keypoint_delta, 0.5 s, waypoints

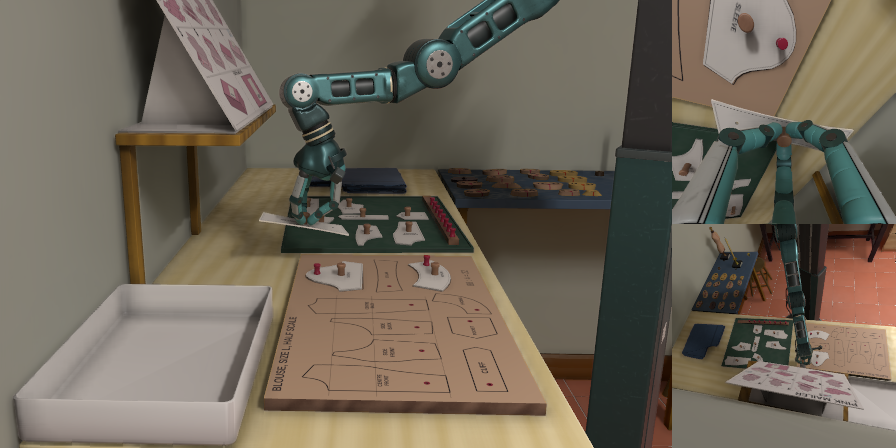R -58 345 1309, -25 97 8, -96 -26 12, 8, tips 0 -11 151, 10 6 152, -12 7 152. Base. Camera 455, 0 27 96, 100 0 0

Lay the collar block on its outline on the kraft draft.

R517508466515501499537507517t500508496i488493492m511493493 B500500500
